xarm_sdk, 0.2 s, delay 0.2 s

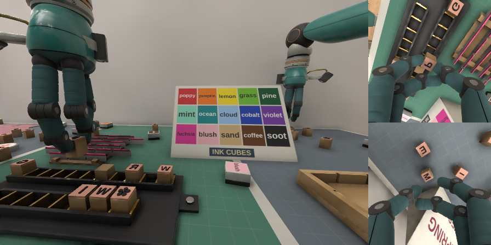R 652 -295 64, -1 1 -100, -91 42 1, 7, tips 0 -21 146, 12 20 147, -12 -13 126. L 349 168 71, -2 0 -100, 90 43 -1, 0, tips 0 13 145, 12 -16 147, -12 11 127. Base. Camera 184 8 125, 98 9 -19, 9 -100 0
right.set_servo_cartesian([651.9, -295.0, 64.1, 179.3, 0.5, -115.1])
right.set_gripper_position(48)
right.move_thumb(0.0, -20.9, 145.6)
right.move_index(11.5, 19.6, 146.8)
right.move_middle(-11.5, -12.8, 126.0)
left.set_servo_cartesian([348.9, 167.6, 71.2, -179.2, -0.5, 115.3])
left.set_gripper_position(0)
left.move_thumb(0.0, 12.7, 145.4)
left.move_index(11.5, -15.7, 146.6)
left.move_middle(-11.5, 11.1, 127.5)
base.move(0.0, 0.0, 0.0)

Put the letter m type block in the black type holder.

right.set_servo_cartesian([655.6, -299.3, 57.9, 179.6, 0.5, -115.1])
right.set_gripper_position(47)
right.move_thumb(0.0, -21.3, 145.3)
right.move_index(11.5, 20.4, 146.8)
right.move_middle(-11.5, -13.2, 126.7)
left.set_servo_cartesian([344.0, 169.2, 67.2, -179.2, -0.5, 118.4])
left.move_thumb(0.0, 2.7, 141.1)
left.move_index(11.5, -6.2, 143.7)
left.move_middle(-11.5, 13.1, 125.9)
base.move(0.1, -0.2, 0.0)
